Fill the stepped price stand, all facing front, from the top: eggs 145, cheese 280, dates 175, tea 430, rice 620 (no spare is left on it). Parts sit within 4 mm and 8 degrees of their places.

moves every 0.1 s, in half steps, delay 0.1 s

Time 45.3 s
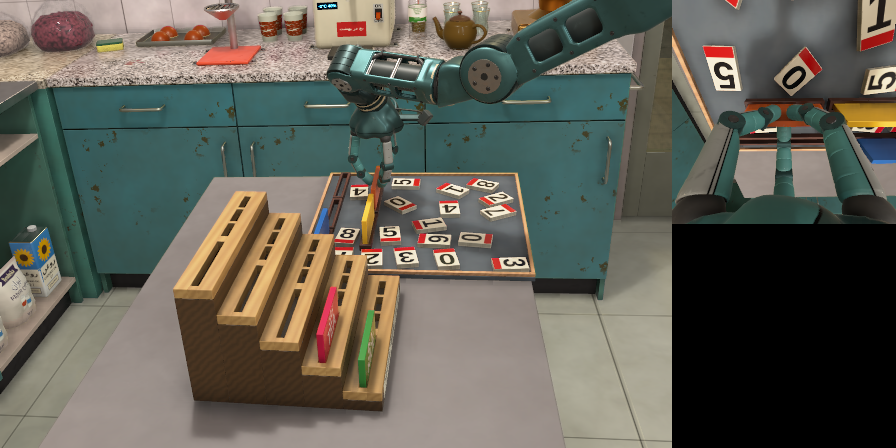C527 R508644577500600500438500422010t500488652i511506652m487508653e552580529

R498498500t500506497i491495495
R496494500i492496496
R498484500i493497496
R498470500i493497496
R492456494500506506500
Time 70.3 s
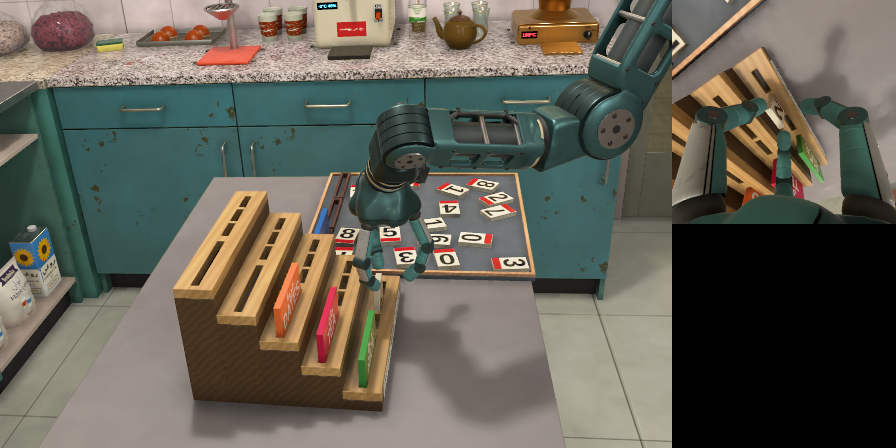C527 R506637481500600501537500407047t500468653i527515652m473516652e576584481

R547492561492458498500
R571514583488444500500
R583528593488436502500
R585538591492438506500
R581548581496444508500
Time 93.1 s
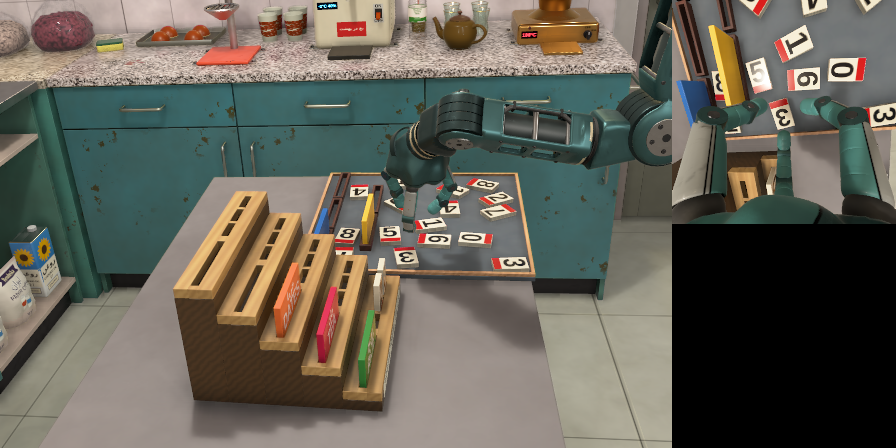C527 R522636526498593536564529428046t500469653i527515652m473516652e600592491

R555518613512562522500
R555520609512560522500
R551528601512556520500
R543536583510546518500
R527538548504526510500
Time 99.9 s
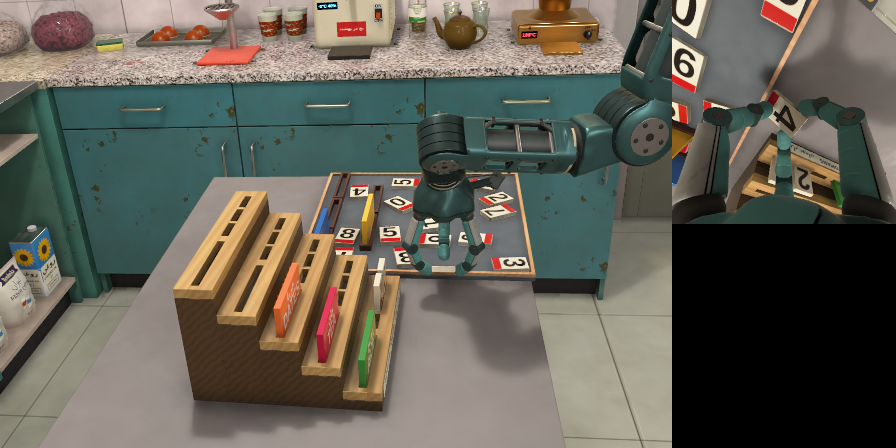C527 R528647499501600503485503401037t500476651i525514652m475514652e591590488

R498518508
R502506510
R504496510
R502486514
R502484516
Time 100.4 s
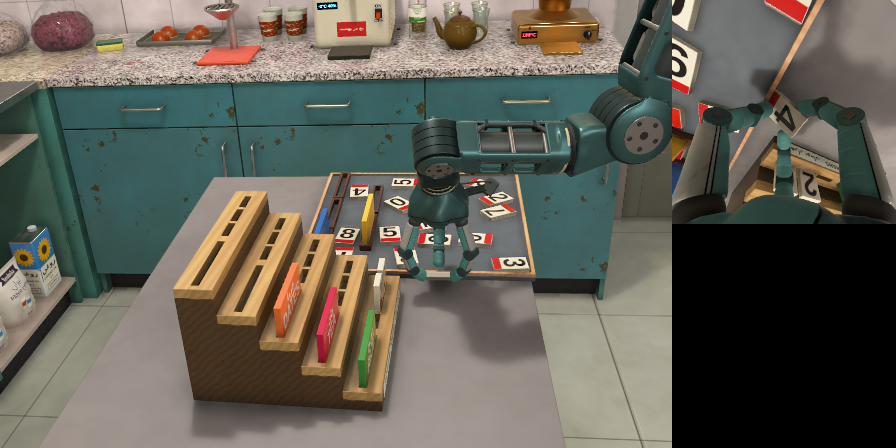C527 R527650501500600500485500401037t500476651i525514652m475514652e590590489

R504486518
R504490522
R504494524
R504498524
R504500520
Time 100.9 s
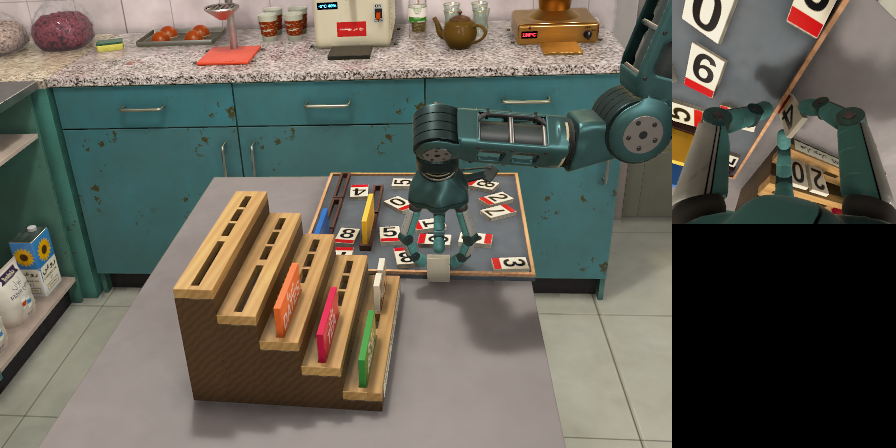C527 R528647507500600500486500401037t500476651i525514652m475514652e591590490

R502502516
Rt500498501i498499500m502499500
R500502502t500494501i502501500m498501500
Rt500491501i504502500m496502500
Rm496502501
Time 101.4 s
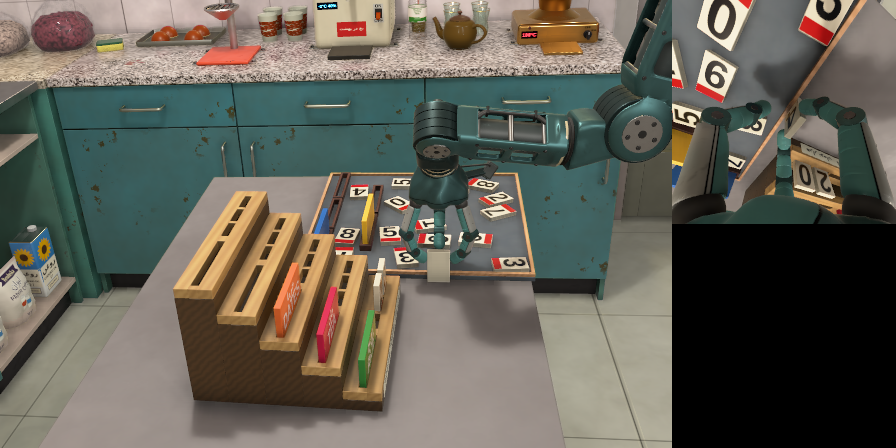C527 R528647510500600500486500401042t500472652i526515652m474515652e592590491

R500500500
hold
hold
hold
hold
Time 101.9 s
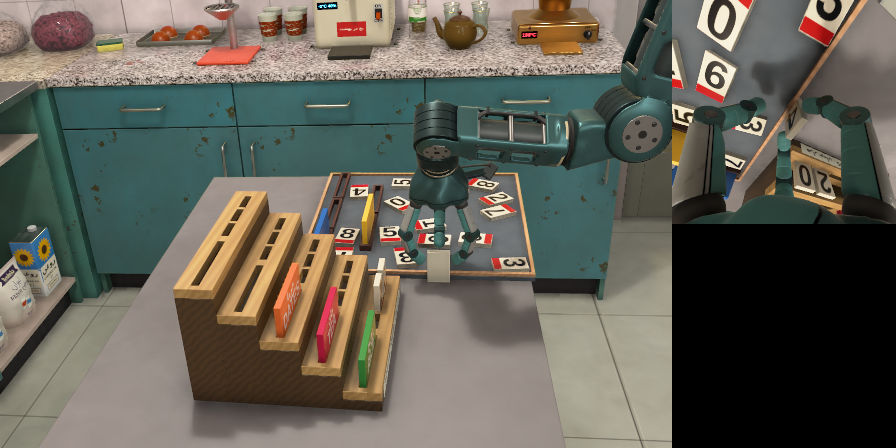C527 R528647510500600500486500401050t500467652i528516652m471517653e592591491

hold
R500484500
R500468500t500502500i498499500m503498499
R500460500498504502500t500508500i494496500m505497499
R498456500496512508500t500510500i492495500
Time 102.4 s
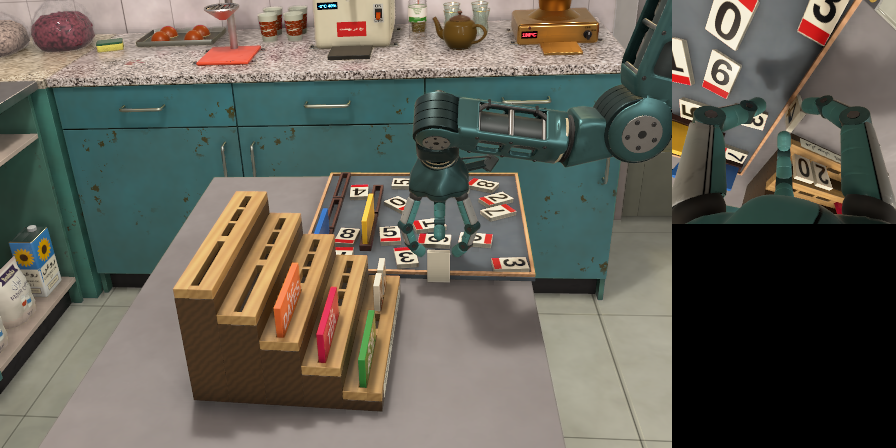C527 R528643510500600500485500401047t500468652i528516652m472516652e592590491

R498464502488534522500t500505500i496498500m504498500
R500476502480558534500t500503500i496498500m503498500
R502488502473574540500m503498500
R502498502471580542500m501499500
R502500500471582542500t500504499i496498499m504498499
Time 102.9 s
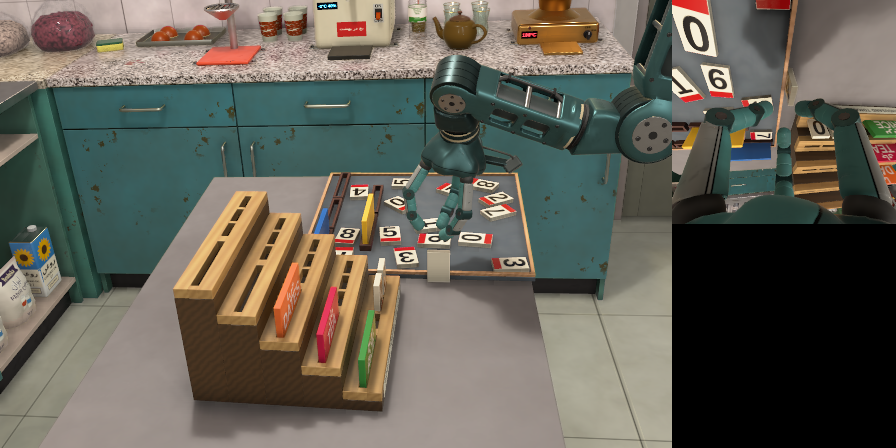C527 R527636510470595491445475421032t500476652i520512652m478513652e597592492

R502496500472584538500t500501500i499500500m500500501
R500494500470588532500t500503499i496498499m504498499
R500492500468588528500t500498501i502501501m500500501
R500490498464588522500i502501501
R500490498462590516500
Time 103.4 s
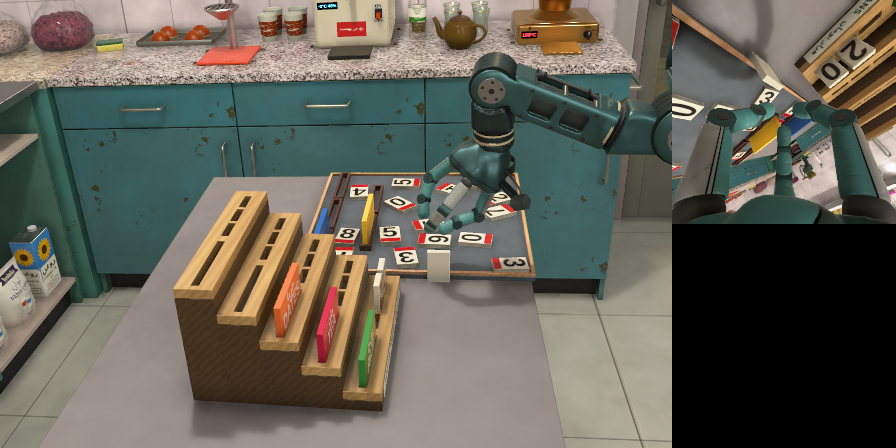C527 R527634510439579505421439493028t500478652i519511652m480511652e610593491

R498494496462590508500
R496500494460588499500
R496504494456586489500
R496508494456586483500
R496508496456584475500
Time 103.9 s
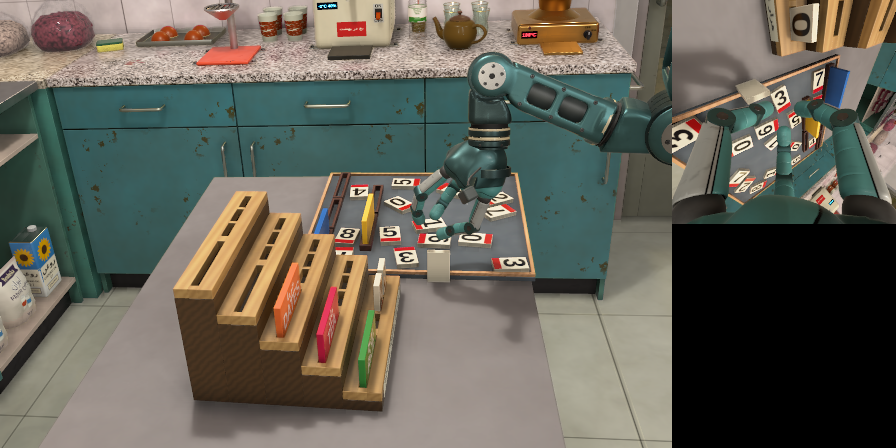C527 R526633509452585523451453573030t500477653i520512653m479512653e608593492

R498508496454580469500
R500508498454576463500
R502512498456568461500
R504522498468546470500
R504532500482524482500
